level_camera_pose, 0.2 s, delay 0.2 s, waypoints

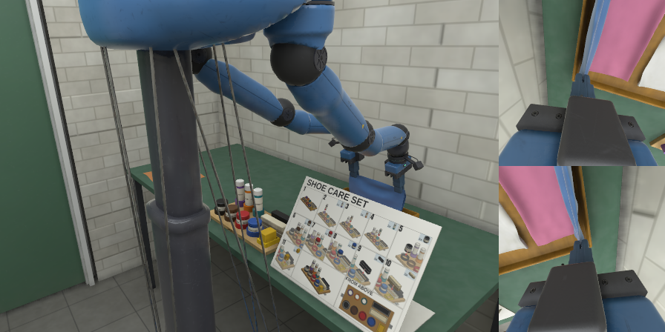R 542 553 1258, 19 97 14, 78 -23 58, 2. L 420 552 1422, 19 97 14, -77 23 -59, 2. Base. Camera 680, -1 33 94, 100 3 0
R635638565519597514578477558002 L605638605519597514423523441002 B500500500

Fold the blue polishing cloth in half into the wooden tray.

R632643562517598512577479560000 L601643603517598513423522440000 B500499500
